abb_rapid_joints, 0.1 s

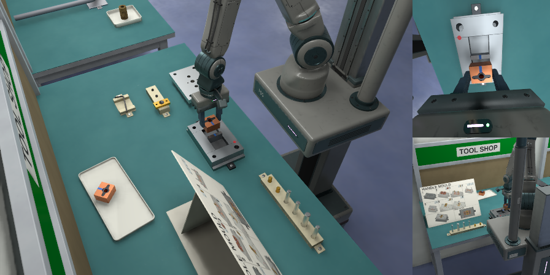R joints 23 25 19 140 -26 18 -75, 382 -31 90, 0 1 -100, 100 7 0, 50. Torso joints 557. Base. Camera 725 729 943, -26 -61 -75, -91 41 -1
MoveAbsJ [22.8,25.2,18.9,139.8,-25.6,17.7,-75.1], vmax, fine, tool0;
g_MoveTo 49.8;
Set_torso [557.5];
Set_base [0.0,0.0,0.0];

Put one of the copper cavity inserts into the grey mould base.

MoveAbsJ [22.2,25.8,18.2,139.7,-26.0,17.2,-74.7], vmax, fine, tool0;
g_MoveTo 39.7;
